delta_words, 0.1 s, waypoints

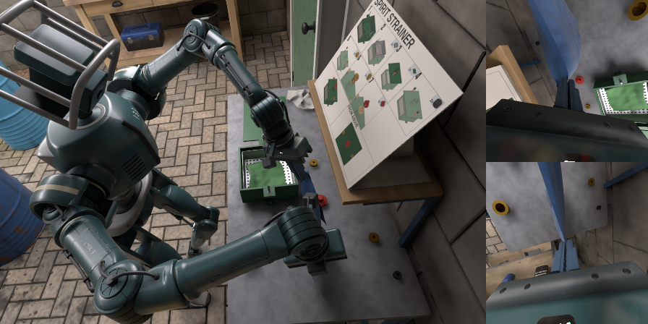R 83 632 229, 23 96 12, 97 -24 4, 2. L 69 635 459, 35 91 -20, -74 40 53, 2. Base. Camera 928, -10 77 63, 99 13 0

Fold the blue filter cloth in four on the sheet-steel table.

R left 2 tipleft 1 close 2 L left 2 away 2 tipnear 5 ccw 4 tipleft 4 close 2
